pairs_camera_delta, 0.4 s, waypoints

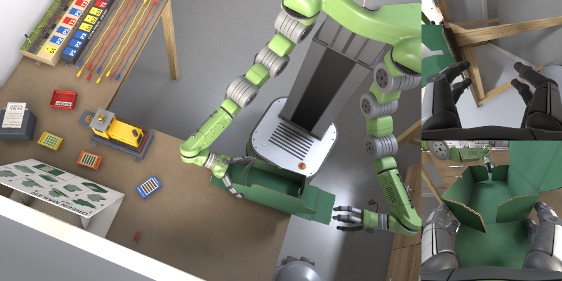R 145 152 1491, 89 43 14, -36 86 -37, 126, tips 19 -81 143, 18 82 142, -18 74 146, -18 -76 146. L 520 318 1511, -88 3 47, 40 58 71, 78, tips 18 47 147, 18 -47 147, -18 -48 146, -18 47 147. Base. Camera 2281, 2 -38 -92

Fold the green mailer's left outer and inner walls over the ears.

R: position x=+0 y=+0 z=+1 rotation rx=+0.5 ry=+0.1 rz=+0.1 thumb thumb_x=+0 thumb_y=+0 thumb_z=+0 index index_x=+0 index_y=+1 index_z=+0 middle middle_x=+0 middle_y=+1 middle_z=+0 ring ring_x=+0 ring_y=+0 ring_z=+0 | L: position x=-28 y=-27 z=-13 rotation rx=+0.4 ry=-2.7 rz=-0.2 grip=+1 thumb thumb_x=+0 thumb_y=+0 thumb_z=+0 index index_x=+0 index_y=+0 index_z=+0 middle middle_x=+0 middle_y=+0 middle_z=+0 ring ring_x=+0 ring_y=+0 ring_z=+0 | base forward=+0 left=+0 turn_left=+0.0
